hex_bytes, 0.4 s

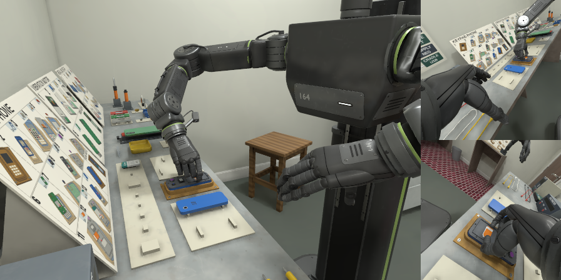R -48 334 643, 17 99 4, 40 -3 -92, 11, tips 15 22 91, 14 55 93, 5 36 58, -8 34 52, -18 33 47. L 151 217 363, -13 91 40, 97 21 -14, 81, tips 13 10 103, 18 -89 104, 3 -90 105, -11 -90 102, -24 -88 86. Base. Camera 353, -1 34 94, 100 3 0

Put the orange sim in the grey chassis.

800800800800800800BA87F37A180B7F28647F480080080F800800800800800800800800800800800800000800800800800800800800800800800800800800800800800800800
